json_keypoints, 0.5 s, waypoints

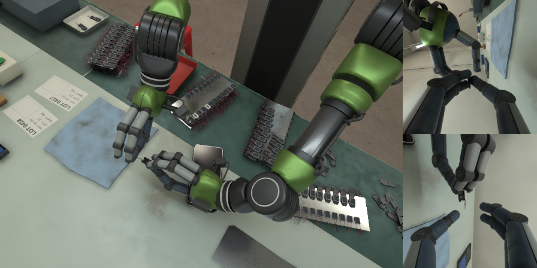R 472 -84 122, 87 23 -43, 42 12 90, 36, tips 0 -27 145, 12 26 146, -12 26 146. L 457 -30 110, 17 -99 5, 20 -1 -98, 0, tips 0 8 145, 12 -6 145, -12 -8 146. Camera 637 151 621, -49 -25 -84, -56 82 9
{"right": {"points": [367.7, -111.9, 174.3, 460.4, -87.4, 96.9, 483.9, -80.7, 147.4], "thumb": [0.0, -27.1, 145.4], "index": [11.5, 26.1, 146.4], "middle": [-11.5, 25.9, 146.4]}, "left": {"points": [437.2, 88.2, 104.4, 459.1, -30.2, 100.3, 455.0, -29.9, 119.9], "thumb": [0.0, 8.2, 144.7], "index": [11.5, -5.8, 145.5], "middle": [-11.5, -7.8, 146.3]}}

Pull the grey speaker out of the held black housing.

{"right": {"points": [375.2, -95.8, 177.8, 467.8, -71.3, 100.3, 491.3, -64.7, 150.9], "thumb": [0.0, -27.5, 145.4], "index": [11.5, 26.2, 146.4], "middle": [-11.5, 26.0, 146.4]}, "left": {"points": [437.3, 88.1, 104.4, 459.2, -30.2, 100.2, 455.0, -29.9, 120.1], "thumb": [0.0, 3.4, 142.3], "index": [11.5, -1.8, 144.5], "middle": [-11.5, -3.9, 144.3]}}
